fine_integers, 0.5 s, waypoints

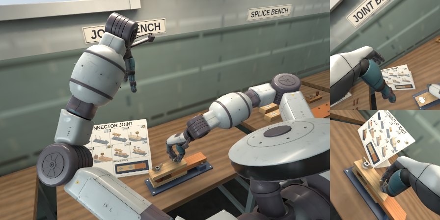R 627 18 994, 2 -4 -100, 92 40 0, 10, tips 22 43 153, 34 71 154, 9 77 154. L 720 182 1407, 0 0 -100, -100 0 0, 119, tips 21 14 152, 30 -130 154, 6 -130 154. Base. Camera -76 387 1702, 80 -37 -48, -45 -89 -7
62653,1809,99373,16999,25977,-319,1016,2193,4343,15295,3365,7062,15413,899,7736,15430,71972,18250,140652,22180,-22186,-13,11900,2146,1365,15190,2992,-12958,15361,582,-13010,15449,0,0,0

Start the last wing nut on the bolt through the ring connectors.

62601,1784,98865,17004,25976,-320,27,2090,5182,15047,3282,6850,15285,886,7067,15163,71960,18248,140660,22180,-22186,-12,11900,2146,1365,15190,2992,-12958,15361,582,-13009,15449,15,-16,-3
